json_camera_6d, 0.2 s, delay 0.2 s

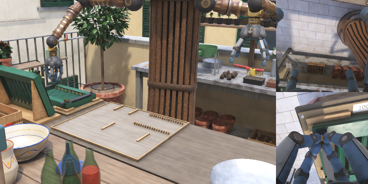R -627 -97 2306, -1 95 31, -1 31 -95, 11, tips 0 -15 179, 14 0 179, -1 15 179, -16 0 179. L 588 -175 1608, 0 95 31, -95 9 -29, 195, tips 0 110 179, 110 0 179, 0 -110 179, -110 0 179. Base. Camera 728, 1 -95 -31
{"right": {"position": [-0.627, -0.097, 2.306], "rotation": [1.000, 0.009, -0.007, -0.009, 0.311, -0.950], "gripper": 0.011, "thumb": [0.000, -0.015, 0.179], "index": [0.014, 0.000, 0.179], "middle": [-0.001, 0.015, 0.179], "ring": [-0.016, 0.000, 0.179]}, "left": {"position": [0.588, -0.175, 1.608], "rotation": [0.305, 0.296, -0.905, -0.952, 0.091, -0.291], "gripper": 0.195, "thumb": [0.000, 0.110, 0.179], "index": [0.110, 0.000, 0.179], "middle": [0.000, -0.110, 0.179], "ring": [-0.110, 0.000, 0.179]}, "base": [0.000, 0.000, 0.000]}

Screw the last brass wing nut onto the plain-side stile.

{"right": {"position": [-0.625, -0.086, 2.310], "rotation": [1.000, 0.010, -0.006, -0.009, 0.310, -0.951], "gripper": 0.000, "thumb": [0.000, -0.011, 0.177], "index": [0.008, -0.001, 0.176], "middle": [0.000, 0.009, 0.176], "ring": [-0.009, 0.000, 0.176]}, "left": {"position": [0.588, -0.175, 1.608], "rotation": [0.305, 0.298, -0.905, -0.952, 0.090, -0.292], "gripper": 0.195, "thumb": [0.000, 0.110, 0.179], "index": [0.110, 0.000, 0.179], "middle": [0.000, -0.110, 0.179], "ring": [-0.110, 0.000, 0.179]}, "base": [0.000, 0.000, 0.000]}
